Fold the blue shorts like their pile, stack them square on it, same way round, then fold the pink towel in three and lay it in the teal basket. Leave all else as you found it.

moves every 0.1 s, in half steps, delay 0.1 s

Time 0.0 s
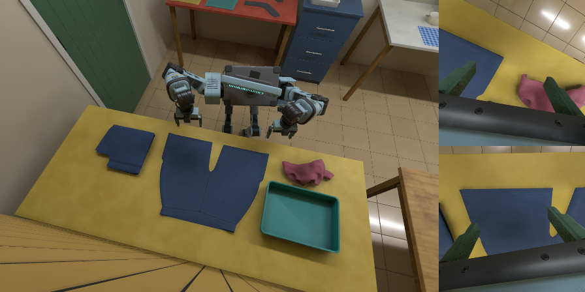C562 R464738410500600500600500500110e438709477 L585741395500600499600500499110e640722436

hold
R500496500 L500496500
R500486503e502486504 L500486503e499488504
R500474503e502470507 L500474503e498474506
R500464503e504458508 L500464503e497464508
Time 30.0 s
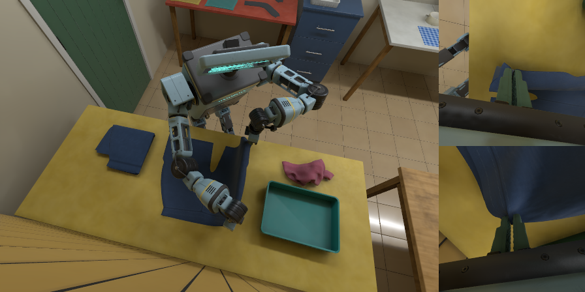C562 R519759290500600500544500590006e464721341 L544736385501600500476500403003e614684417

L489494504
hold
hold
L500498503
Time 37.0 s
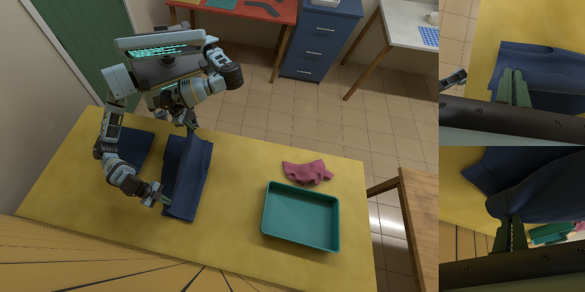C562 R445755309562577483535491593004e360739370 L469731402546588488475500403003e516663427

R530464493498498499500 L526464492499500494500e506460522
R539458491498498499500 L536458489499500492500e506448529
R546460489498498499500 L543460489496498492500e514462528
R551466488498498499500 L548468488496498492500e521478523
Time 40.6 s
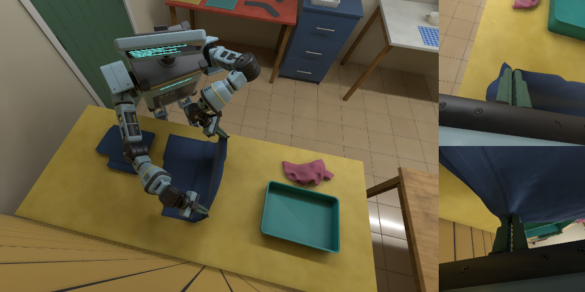C562 R489756298568571483530494595004e401730365 L512733391568571483475500403003e533660437

R500474500 L504464498500498500500
R501466498 L504456498
R501460498500498500500 L504450498
R502458501 L501450498
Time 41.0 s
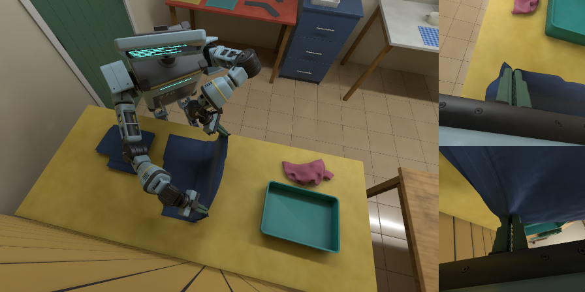C562 R489750298568571483530494595004e402727363 L513725390568571483476500403003e534656441

R500462500 L500450500501500498500
R498462499498500499500 L498450499e494472515
R494460501 L494452501e491470516
R489462504 L486452502
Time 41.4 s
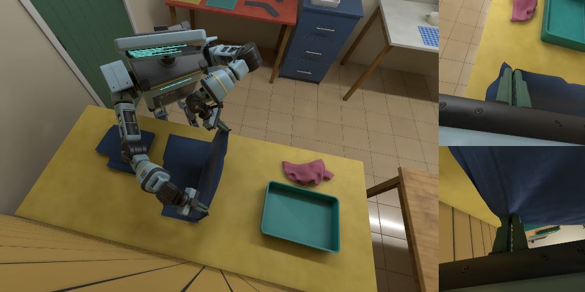C562 R489741298569570483530494595004e401723362 L513714390569571483476500403003e533650444

R485464504499498502500 L480454503
R482466504 L478458503
R482472504 L476466505
R488480503 L482476504
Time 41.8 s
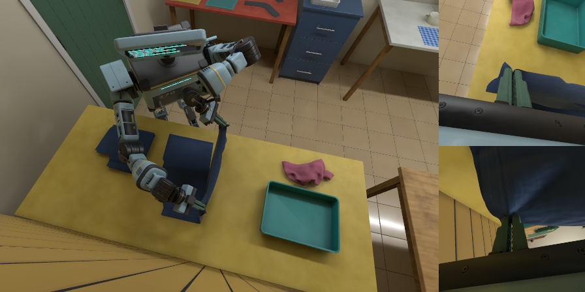C562 R486733299569571483529495596004e398722361 L508704391569571483476500403003e530646445

R493488502500498500500 L489486502
R497496500 L496494502500498500500
hold
R498500499
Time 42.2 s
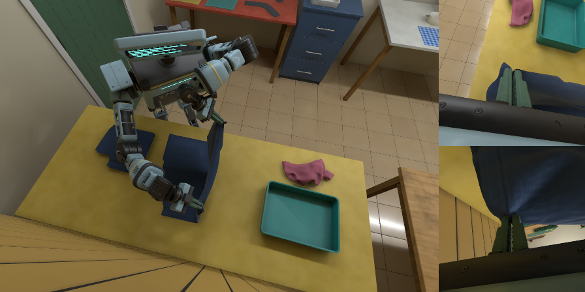C562 R484731300569571484528495596004e398721361 L506702392569570484477500403003e529645445

hold
hold
hold
hold
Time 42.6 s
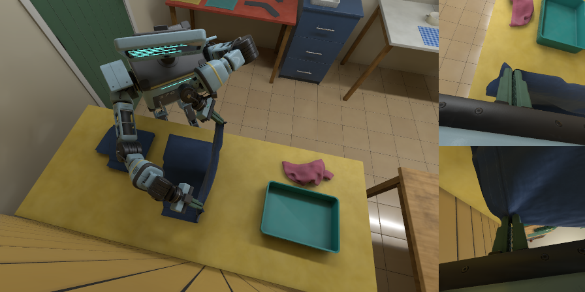C562 R484731300569571484528495596004e397721361 L506702392569570484477500403003e529645445

hold
hold
hold
hold
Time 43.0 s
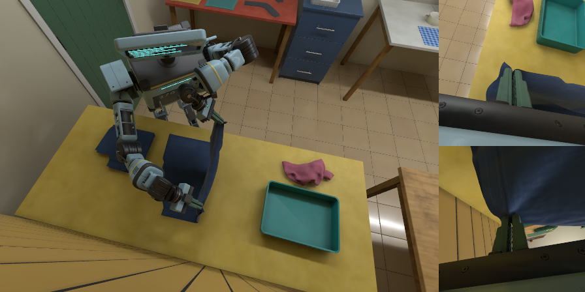C562 R484731300569571484528495596004e397721361 L506702392569570484477500403003e529645445

hold
hold
hold
hold
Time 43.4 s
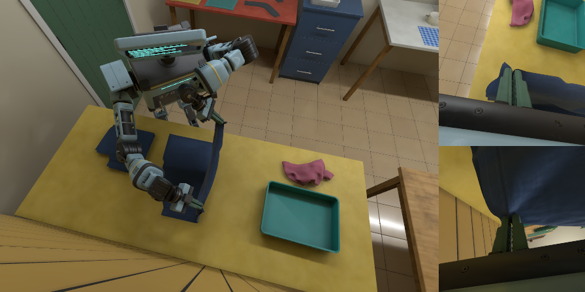C562 R484731300569571484528495596004e397721361 L506702392569570484477500403003e529645445

hold
hold
hold
hold
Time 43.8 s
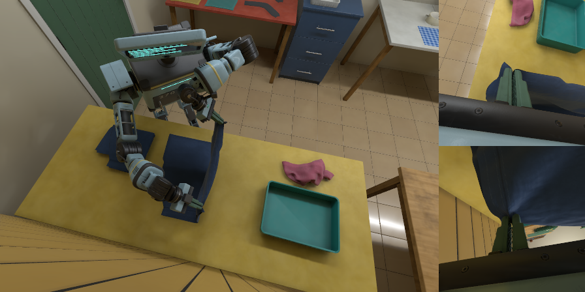C562 R484731300569571484528495596004e397721361 L506702392569570484477500403003e529645445

hold
hold
hold
hold
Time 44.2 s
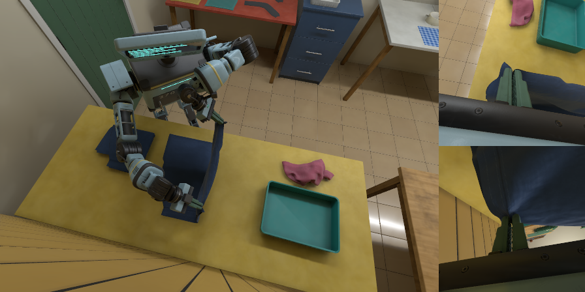C562 R484731300569571484528495596004e397721361 L506702392569570484477500403003e529645445

hold
hold
hold
hold
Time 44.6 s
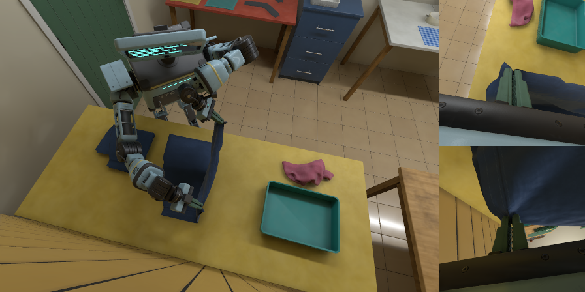C562 R484731300569571484528495596004e397721361 L506702392569570484477500403003e529645445

hold
hold
hold
hold
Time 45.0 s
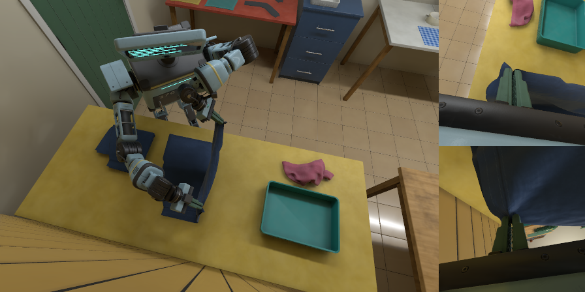C562 R484731300569571484528495596004e397721361 L506702392569570484477500403003e529645445

hold
hold
hold
hold
hold
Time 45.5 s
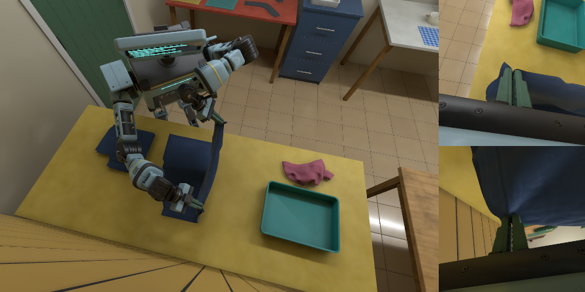C562 R484731300569571484528495596004e397721361 L506702392569570484477500403003e529645445

hold
hold
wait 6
R499502502 L500502500
R496504502498502499500 L497508500
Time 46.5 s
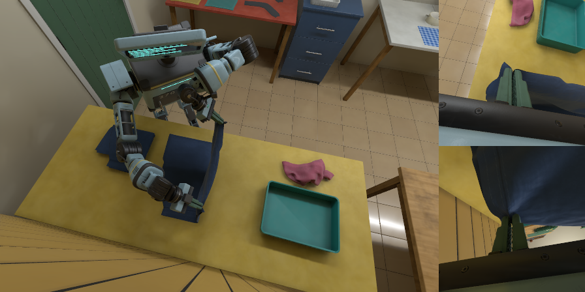C562 R484731300569571484528495596004e397721361 L506702392569570484477500403003e529646445

R494508501497502500500 L496516502
R492512501497502500500 L493524502499500502500
R489516504497502500500 L490530503500502503500
R486518505497502500500 L488534503
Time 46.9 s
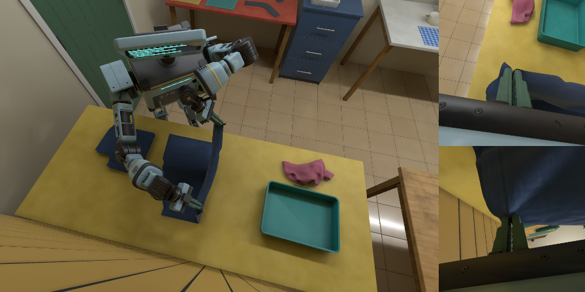C562 R482734300568571481530497595004e395725361 L505707392568571483476500403003e529648443

R485518504497504500500 L486536505e492508487
R483520503497504500500 L484534505500500503500e489508487
R483518503497502500500 L481530506
R482518504497502500500 L478530506500500503500
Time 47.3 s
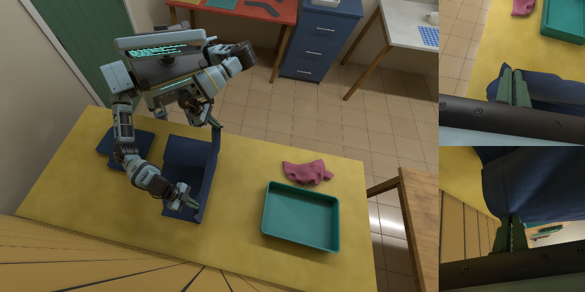C562 R479738301567571478532499595004e390729362 L501715393567572483476500403003e527650440

R482514504496504502500 L472528507499500504500
R481518506496504502500 L468528509
R479516505 L468526509500500503500
R479518505497502500500 L466526509502500504500
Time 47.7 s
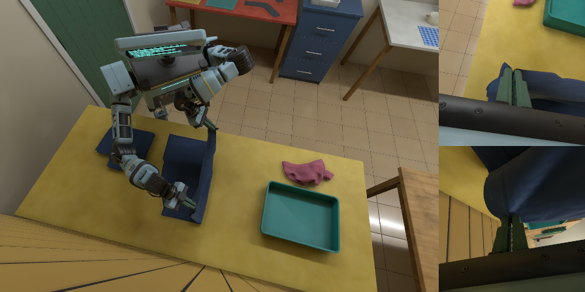C562 R474742302566571474535502594004e385733364 L495721395565574483475499403003e524653436

R480516503497504500500 L466526509502500504500
R480516503497504500500e472510504 L467526511
R480516503497502500500 L468528509500498503500
R479518505496502502500 L470528507
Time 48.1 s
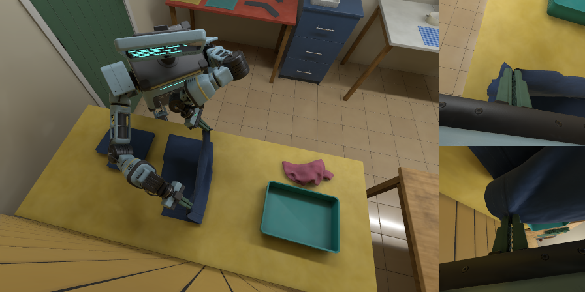C562 R470746303565570471537504593004e379736365 L487728397564576484476500403003e519656432

R482518504 L471528509500500503500
R480518503497504500500 L471528509502500504500e478510486
R480518503496504499500 L471528509
R481518506497504500500 L471528509500500503500
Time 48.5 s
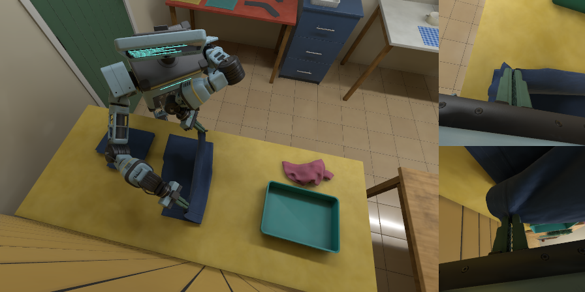C562 R465750304564570467540506592004e374739367 L480734399562577485476500403003e514659428

R480518503496504502500 L471528509
R482518501 L472528507500500503500
R482516504497502500500 L474526505500500503500
R483516503497502500500 L477524508500500503500e491528486
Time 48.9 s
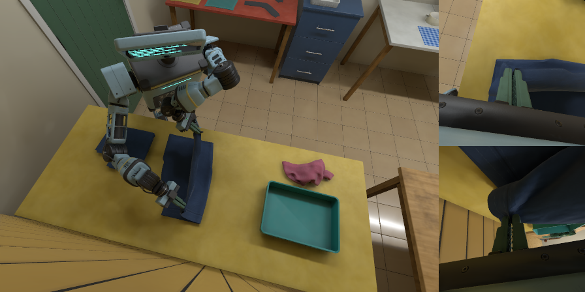C562 R461754305563569465542509591004e370741369 L474740400561578485476500403003e509663425

R488512503497502500500 L480520507500500503500e498532486
R492510501497502500500 L485514504e498528489
R493506500 L490510503
R494506501
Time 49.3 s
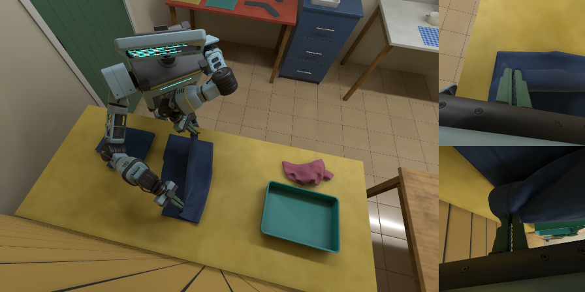C562 R460756305562569463542510590004e367743370 L472743401560579485476500403003e508669422

L499502502
hold
L500500500
hold
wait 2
